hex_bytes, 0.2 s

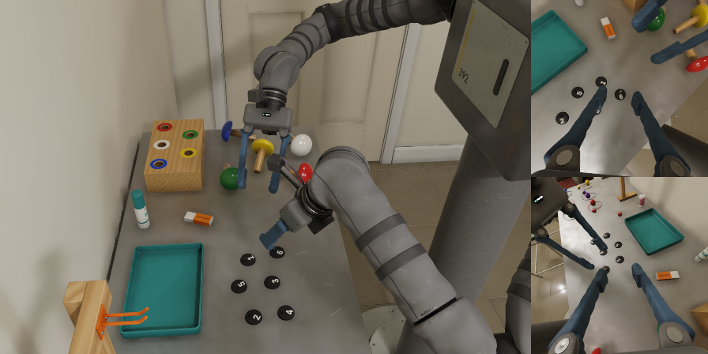R -17 640 732, -16 64 -75, -98 1 22, 50. L 28 679 632, -34 87 36, 73 0 68, 50. Camera 758, 0 65 76, 100 0 0

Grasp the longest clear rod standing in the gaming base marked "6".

80080080080080080099C800800800800800800988
